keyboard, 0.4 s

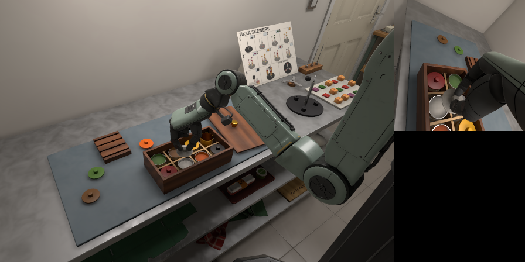R -11 575 615, 0 100 1, -100 0 2, 1, tips 20 42 148, 21 70 150, 8 54 76, -14 52 68. Base. Camera 704, 3 64 77, 100 -5 0

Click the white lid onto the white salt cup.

> d5 f11 s10 x1
